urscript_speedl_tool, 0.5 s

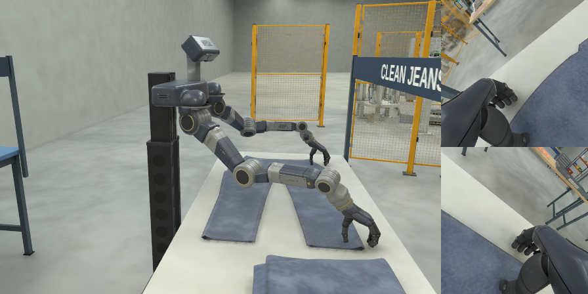R 460 597 1093, 1 100 0, 99 -1 -14, 60, tips 15 9 124, 21 84 125, 4 85 125, -12 85 122, -27 87 109. L 564 599 1982, 0 100 -1, -99 0 14, 60, tips 15 -9 124, 21 -85 126, 4 -85 125, -12 -85 122, -27 -87 109. Base. Camera 616, 0 25 97, 100 0 0

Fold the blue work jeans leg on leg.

speedl(in_tool([-0.001, -0.001, 0.013, 0.00, 0.00, 0.00]), a=5) # right
rq_move(96) # right
set_thumb([0.000, 0.000, 0.000]) # right
set_index([0.000, 0.000, 0.000]) # right
set_middle([0.000, 0.000, 0.000]) # right
set_ring([0.000, 0.000, 0.000]) # right
set_little([0.000, 0.000, 0.000]) # right
speedl(in_tool([-0.001, 0.001, 0.011, 0.00, 0.00, 0.00]), a=5) # left
rq_move(95) # left
set_thumb([0.000, 0.000, 0.000]) # left
set_index([0.000, 0.000, 0.000]) # left
set_middle([0.000, 0.000, 0.000]) # left
set_ring([0.000, 0.000, 0.000]) # left
set_little([0.000, 0.000, 0.000]) # left
set_base([0.000, 0.000, 0.000])
